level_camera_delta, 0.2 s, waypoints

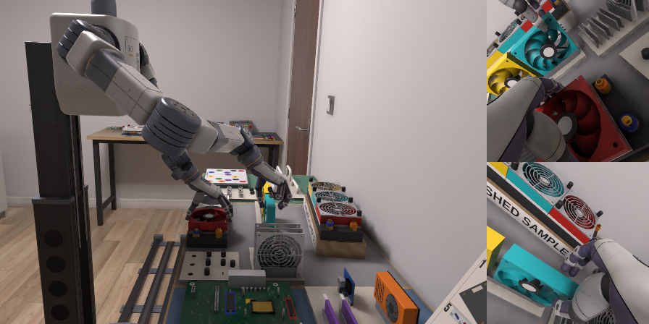R 97 367 1042, 0 100 0, 100 0 0, 40, tips 15 19 124, 24 74 125, 7 75 125, -10 40 66, -21 39 59. L -92 439 1087, 2 100 1, -100 2 -1, 96, tips 15 22 118, 21 -111 121, 4 -109 124, -12 -109 121, -28 -103 103. Base. Camera 1299, 1 22 97, 100 -3 0

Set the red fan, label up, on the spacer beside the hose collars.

R500500500500500500499t500500500i500501500m500500500r500500500l500500500 L499506500500500499500t497490503i499516505m500507501r501505502l500499499 B500500500
